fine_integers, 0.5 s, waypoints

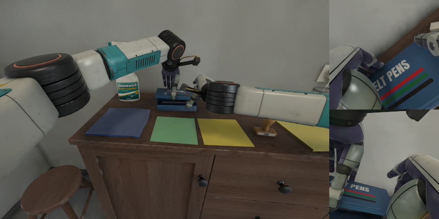R 729 -51 90, 61 33 -72, 79 -26 56, 66, tips 15 -10 122, 16 103 119, 6 39 93, -9 31 80, -20 34 78. L 781 19 72, 0 0 -100, -100 0 0, 90, tips 15 6 122, 21 -99 120, 4 -98 123, -12 -98 120, -28 -93 102. Camera 208 8 298, 87 8 -48, 9 -100 0
72945,-5118,8993,21009,18044,11008,6631,1535,-1011,12200,1582,10336,11857,580,3904,9283,-941,3149,8017,-2044,3447,7750,78132,1947,7155,22212,-22208,-12,9003,1501,632,12230,2089,-9941,12035,393,-9801,12275,-1215,-9826,11982,-2831,-9287,10248

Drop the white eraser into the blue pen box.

73851,-6147,9291,20206,18981,9632,5699,1535,-328,12204,1562,9893,11970,583,3645,8676,-856,3098,7843,-1841,3261,7136,76221,5975,7565,22207,-22221,-6,7540,1530,-1783,12337,2031,-9039,12238,455,-8730,12337,-1186,-9611,12008,-2830,-9341,10260
